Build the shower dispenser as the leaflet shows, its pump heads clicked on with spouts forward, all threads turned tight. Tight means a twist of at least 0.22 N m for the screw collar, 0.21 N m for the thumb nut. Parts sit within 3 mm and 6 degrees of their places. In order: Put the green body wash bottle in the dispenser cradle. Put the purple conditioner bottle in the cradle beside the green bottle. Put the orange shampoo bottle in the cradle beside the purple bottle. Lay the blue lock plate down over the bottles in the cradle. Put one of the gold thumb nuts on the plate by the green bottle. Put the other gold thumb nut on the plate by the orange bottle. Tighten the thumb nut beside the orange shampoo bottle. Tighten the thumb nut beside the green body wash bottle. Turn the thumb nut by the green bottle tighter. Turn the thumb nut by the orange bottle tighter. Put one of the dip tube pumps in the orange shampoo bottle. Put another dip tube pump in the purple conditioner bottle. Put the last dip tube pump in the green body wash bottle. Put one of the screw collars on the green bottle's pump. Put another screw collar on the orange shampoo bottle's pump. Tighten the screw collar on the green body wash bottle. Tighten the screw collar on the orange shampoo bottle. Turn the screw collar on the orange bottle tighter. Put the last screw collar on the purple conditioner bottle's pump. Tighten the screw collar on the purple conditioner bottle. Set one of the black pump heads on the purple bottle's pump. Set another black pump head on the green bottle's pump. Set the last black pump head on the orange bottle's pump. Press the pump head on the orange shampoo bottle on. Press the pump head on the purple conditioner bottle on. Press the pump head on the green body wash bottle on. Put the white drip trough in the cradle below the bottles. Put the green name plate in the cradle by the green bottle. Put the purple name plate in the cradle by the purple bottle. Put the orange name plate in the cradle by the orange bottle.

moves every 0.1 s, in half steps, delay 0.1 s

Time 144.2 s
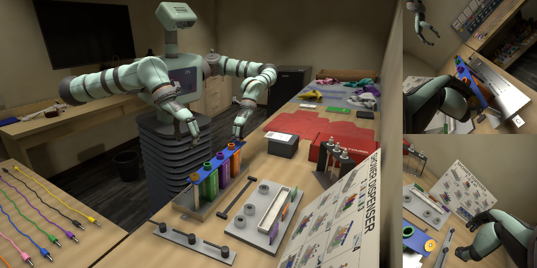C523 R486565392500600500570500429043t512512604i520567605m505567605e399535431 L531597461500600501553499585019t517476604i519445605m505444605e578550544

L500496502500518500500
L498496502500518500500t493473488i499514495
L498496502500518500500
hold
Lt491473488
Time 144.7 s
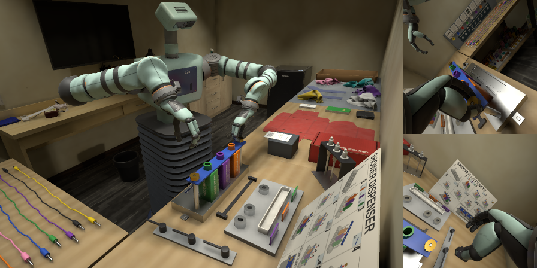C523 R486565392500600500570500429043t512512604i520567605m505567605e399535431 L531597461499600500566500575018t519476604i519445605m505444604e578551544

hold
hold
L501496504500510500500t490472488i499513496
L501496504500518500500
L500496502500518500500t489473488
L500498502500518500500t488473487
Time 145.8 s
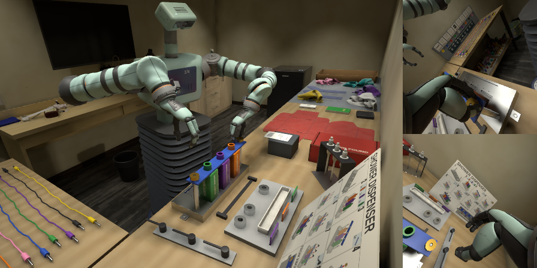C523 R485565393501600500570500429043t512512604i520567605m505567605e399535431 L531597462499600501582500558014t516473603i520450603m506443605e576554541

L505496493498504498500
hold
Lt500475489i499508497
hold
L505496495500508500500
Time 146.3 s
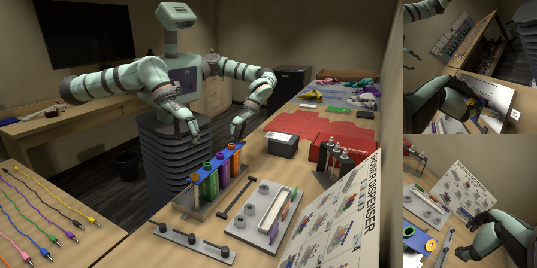C523 R486565393501600500570500429043t512512604i520567605m505567605e400535431 L531597462500600500584500554014t517473603i519450604m505443605e575554541

L505496495500514500500
L503496495500516500500
L504496497500516500500t494477489i498509497m500513495
L504496497500516500500
L504496497500516498500
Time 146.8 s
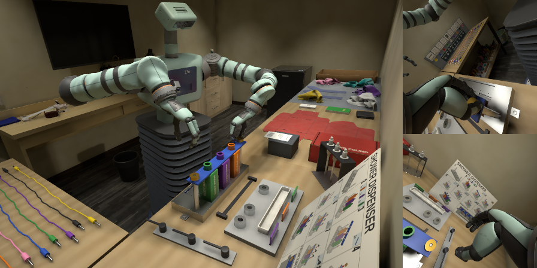C523 R486565393500600500570500429043t512512604i520567605m505567605e399535431 L531597461499600500591501542012t522471603i520449604m505444604e573555538

L504496497500516498500t492478490i498510496
L504496497500516500500
L504496497500510500500t490479490m500512495
Lt494478490
hold
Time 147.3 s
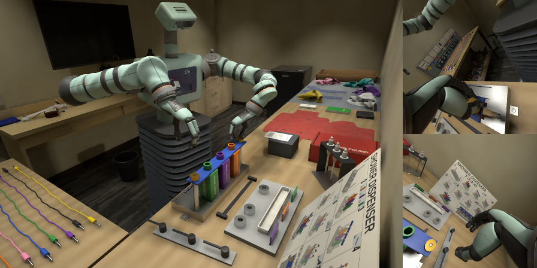C523 R485565393501600500570500429043t512512604i520567605m505567605e399535431 L531597461499600500595501531011t523470602i519449604m505445604e572555536

hold
Lt494483492i499507497m500509496
Lt492497499i500498500m500501499
Lt491514502i501488501m500491500
Lt490520503i501485502m500488501
Lt488521502i501486501m500488501
Lt490515500i500493500m500494501
Lt496505500i500498500m500498500
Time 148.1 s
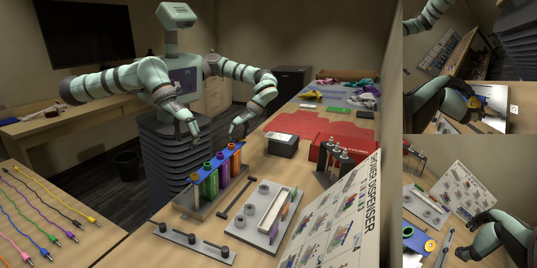C523 R486565392500600500570500429043t512512604i520567605m505567605e399535431 L532597461499600500595501530039t516486605i520434606m505434605e572555536

Lt500499500
hold
hold
R506498511500494500500
R515502524500488500500
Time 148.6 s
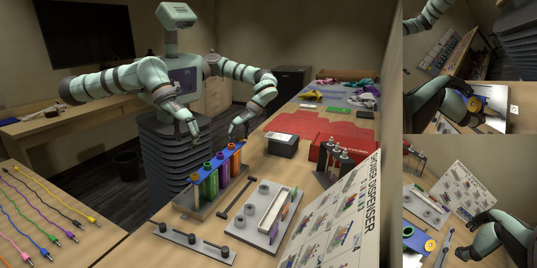C523 R486565393500600500571500429043t512512604i520567605m505567605e399535431 L531597461499600500595500531045t513489605i520432606m505432605e572555536

R526506542500480500500
R537508558500470500500
R543510567500464500500
R543512569500464500500
R546512571500462500500 L500486502
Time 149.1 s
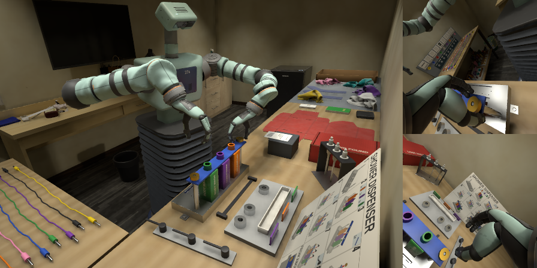C523 R494568404500600500585500447043t512512604i520567605m505567605e402538430 L531597461499600501595500531044t513489605i520432606m505432605e572555536

R546512571502462500500 L498464502
R546510571502464500500 L508448509500494500500
R546510571500462500500 L525442516500482500500
R546512571500462500500 L541450523500472500500
R546512571500464500500 L550468529500468500500
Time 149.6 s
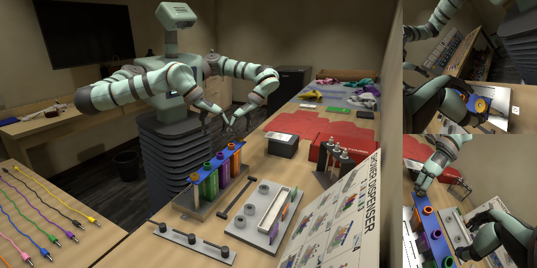C523 R506572423500600501598500480043t512512604i520567605m505567605e412543428 L534587462500600500593500537044t513489605i520432606m505432605e575549538

R546510571500462500500 L554480529500464500500
R546510571500462500500 L554484529500464500500
R543512569502464500500 L554482529500464500500e524478552
R543512569502464500500 L552482529500464500500
R543512569500462498500 L552482529500464500500
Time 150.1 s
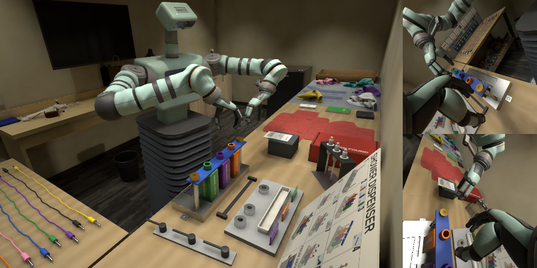C523 R519576442499600501599501516043t512512604i520567605m505567605e426548428 L549581469500600500575500566044t513489605i520432606m505432605e583544553

R543512569500462498500 L552484529500464500500
R540520562500468500500 L552484529502464500500
R532532551500474500500 L552484527502464500500
R519542535500482500500 L552482527500462498500
R505542515 L552482527500462498500
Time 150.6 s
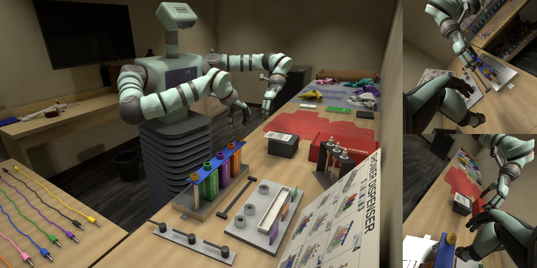C523 R532584460499600500587501548043t512512604i520567605m505567605e444556432 L566577477500600501545500589044t513489605i520432606m505432605e587537570

R498530502 L550482525500464500500
L550482525500464500500
R496500501 L552482527500464500500
L552484529500464498500
L552484527500464498500
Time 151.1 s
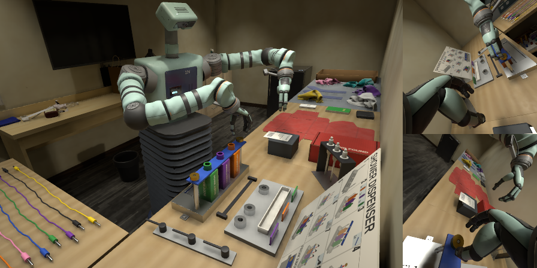C523 R532589461499600500587501550043t512512604i520567605m505567605e443559433 L579573484499600500514500599044t513489605i520432606m505432605e587533580

L550482527500464500500
L550482527502464500500
L551482525502462498500
L551482525500462498500
L550482527500464498500
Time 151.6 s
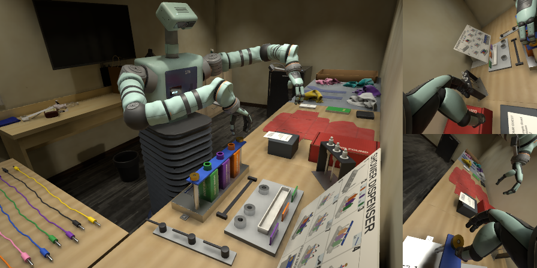C523 R532589461499600500587501550043t512512604i520567605m505567605e443559433 L595569491500600500478499598044t513489605i520432606m505432605e586528587

L552482527500464498500
L550482525500464500500
L541484523500470500500
L530488517502478498500
L516492511502486498500
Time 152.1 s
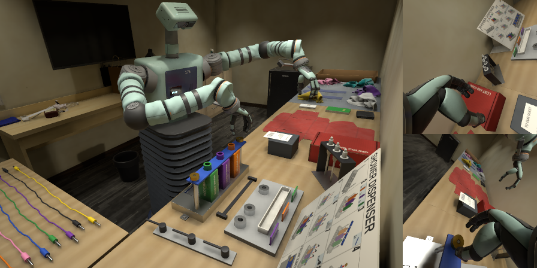C523 R532589461499600500587501550043t512512604i520567605m505567605e443559433 L609565498499600500447500585044t513489605i520432606m505432605e585525591

L505494505
hold
hold
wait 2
R496498499 L496496499
R495498497 L493496497
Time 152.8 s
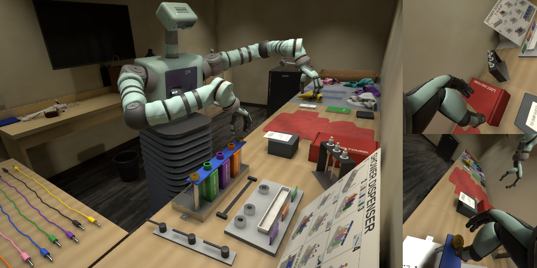C523 R532589461499600500587501550043t512512604i520567605m505567605e443559433 L611565499500600501442500582044t513489605i520432606m505432605e585525591

hold
hold
hold
R498508500
R496522501t501509499i500496500m500496499
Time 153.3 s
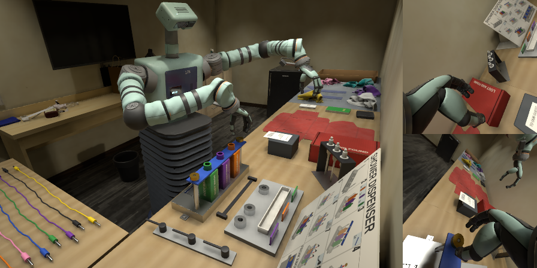C523 R532590460499600500587501550043t512512604i520567605m505567605e443559433 L611565499500600501442500582044t513489605i520432606m505432605e585525591

R496526501t500502500i500498500m500498500
R496522501t501506500i500496500m500496500
R498518500t501517497i499491499m500491498e500522508
R498512500t500503500i500499500m500499500
Rt499495501
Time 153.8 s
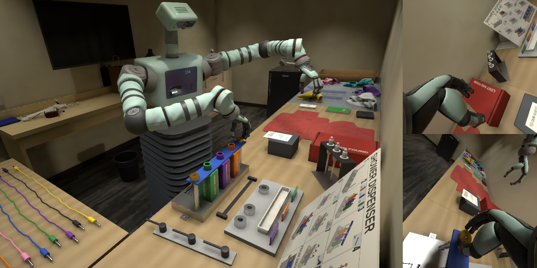C523 R532597460499600500587501550026t513522604i519560605m505560604e442564434 L611565499500600501442500582044t513489605i520432606m505432605e585525591

Rt499492501i501504501
hold
Ri500501500
Rt500504500i500497500m500498500
R496496501500500498500t501506500i500494500m500495500
hold
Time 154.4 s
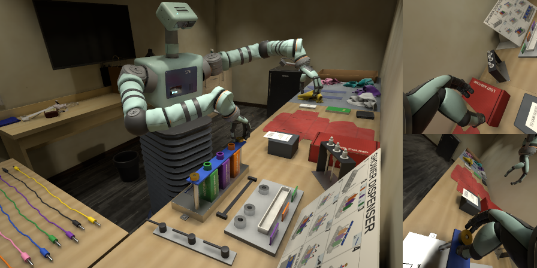C523 R532597460499600500587501550036t512515605i520563605m505563605e442565434 L611565499500600501442500582044t513489605i520432606m505432605e585525591

R496498501500500498500t500505500i500494500m500495500
R498498500t500505500i500494500m500495500
R498496500502506500500t500501500i500498500m501500500
R496496501502514500500t501512497i499494498m500495498
R496498501500526498500t502524492i498488496m500490496
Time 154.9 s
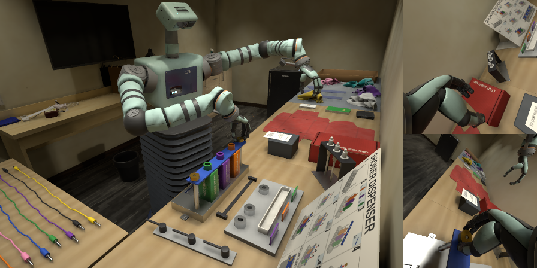C523 R532597461500600501588500548025t513520605i521557606m505558606e442565434 L611565499500600501442500582044t513489605i520432606m505432605e585525591

R496498501500542498500t504532486i497484494m499485494
R498496500500562500500t504527489i498486495m499488495
R498496500500570500500t506522492i498488496m499489496
R500496500500548498500t509524491i497486496m499488496
Rt512527489i497485495m499486494
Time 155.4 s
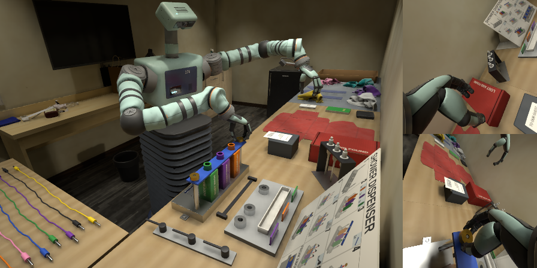C523 R532597461501600500600499500020t506524603i521555605m505557605e440564433 L611565499500600501442500582044t513489605i520432606m505432605e585525591

Rt514531487i497485495m499485494
hold
R498496500500502500500t515531487
R498496500500510500500t516531486i496485494
R498496500500516500500
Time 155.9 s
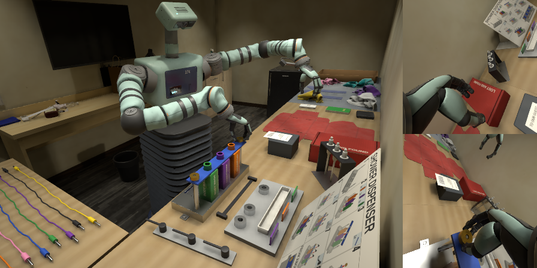C523 R532597460501600500600499496019t506524604i522554605m504556605e440564433 L611565499500600501442500582044t513489605i520432606m505432605e585525591

R498496500500518500500
R498496500500518500500t517531486
R496496503502518500500t518531486i495483494m501487494
R498496502502518500500 L498496502
R499496504500518500500t519530486i494481493
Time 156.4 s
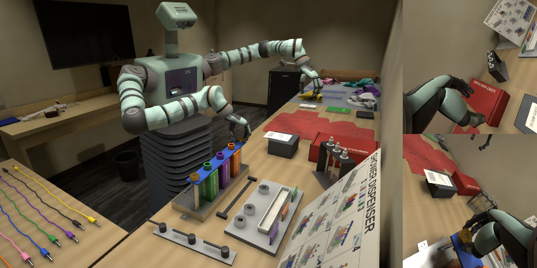C523 R532597460502600501598499480018t506525603i523555605m504554604e441563434 L611565499500600501442500582044t513489605i520432606m505432605e585525591

R499496504500518500500
R499496504500512500500
Rt518531485m499492496
hold
hold
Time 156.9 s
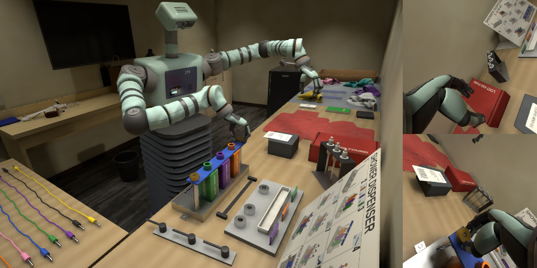C523 R532597459502600500596498471016t508525603i519556606m505551603e442563434 L611565498500600501442500582044t513489605i520432606m505432605e585525591

R500494510500508500500
R500494510500516500500t519530485m500493497
R500496512502518500500
R500496512502518500500
R501496514500518502500
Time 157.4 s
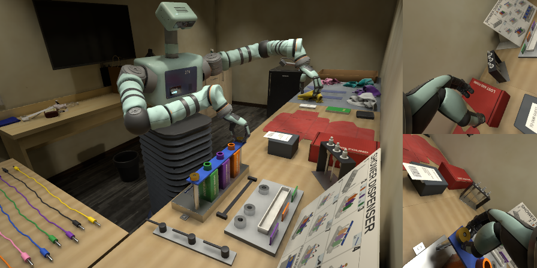C523 R531597459502600500592498461015t508526603i519556606m504550603e443563434 L611565498500600501442500582044t513489605i520432606m505432605e585525591

R501496514500518502500
R503494514502518500500i498478491m500496498
R503494514500516500500t508529487i498480493m500492497
R505494517500510500500
Ri499479493
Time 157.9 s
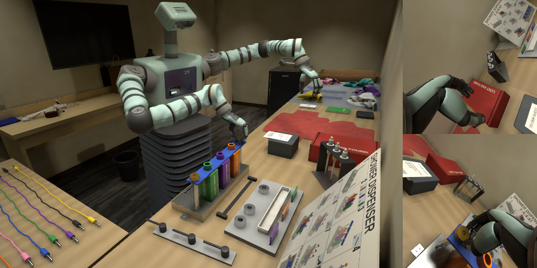C523 R531597458502600500585498447005t507532601i518556606m504544600e445563435 L610564498501600501442500582044t513489605i520432606m505432605e585525591

hold
Rt511521491i499479493m500496499
Rt511520491
Rt510511496i499487495m500503501
Rt509491503i500501499m501515504
Rt509478504i501511499m501523504
